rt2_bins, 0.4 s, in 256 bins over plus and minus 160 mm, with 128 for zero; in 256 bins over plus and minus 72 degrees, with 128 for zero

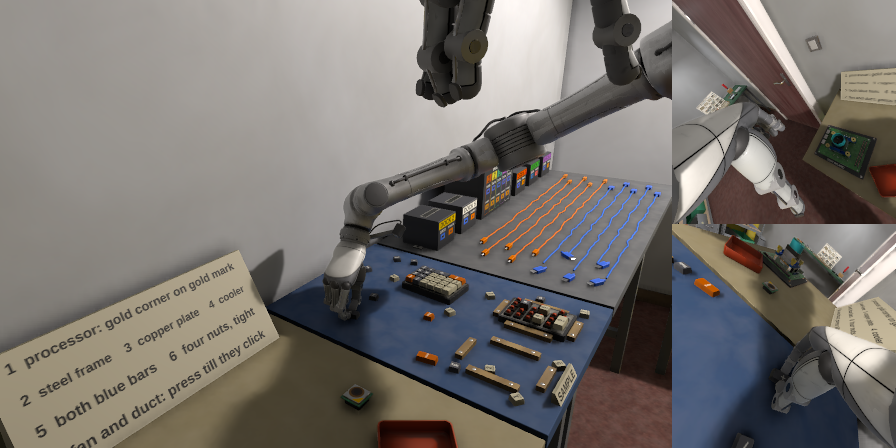R 596 -526 5, 0 0 -100, 74 68 0, 3, tips 17 37 123, 19 66 124, 7 47 80, -11 43 71. L 673 47 521, 0 0 -100, -100 0 0, 104, tips 9 10 133, 25 -112 135, 6 -113 135, -11 -113 131. Base. Camera 874 288 542, -28 -89 -36, -95 32 -4

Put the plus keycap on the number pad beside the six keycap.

0 128 127 131 128 128 128 255 128 130 128 128 125 128 128 128 124 128 128 124 128 128 128 128 128 128 0 128 128 128 128 128 128 128 128 128 128 128 128 128 128 128
